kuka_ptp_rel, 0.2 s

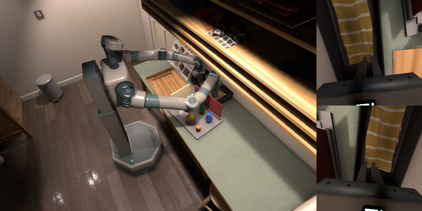R joints 73 21 -71 63 66 -85 -61, 793 -174 41, 15 2 -99, 98 16 15, 17. L joints 74 9 -75 64 62 -89 -29, 760 38 43, 15 2 -99, -98 -16 -15, 17. Torso joints 650. Base. Camera 97 -1183 1318, 12 65 -75, 95 -31 -11

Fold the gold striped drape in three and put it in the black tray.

R: PTP_REL {A1 0.26, A2 -0.65, A3 0.03, A4 -1.59, A5 0.78, A6 -1.17, A7 -0.88}
L: PTP_REL {A1 0.13, A2 -0.82, A3 0.26, A4 -1.85, A5 1.20, A6 -1.09, A7 -1.07}
